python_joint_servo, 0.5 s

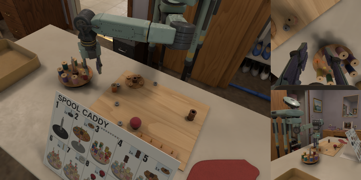R joints -33 107 85 102 72 91 53, 686 -171 112, 0 0 -100, 83 -55 0, 43. Torso joints 592. Base. Camera 1168 325 709, -60 -32 -73, -52 85 5
arm.servo_j([-0.574, 1.870, 1.480, 1.783, 1.257, 1.591, 0.931])
arm.gripper.move(0.043)
torso.move(0.592)
base.move(0.000, 0.000, 0.000)

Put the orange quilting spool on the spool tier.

arm.servo_j([-0.852, 1.828, 1.461, 1.964, 1.291, 1.569, 1.023])
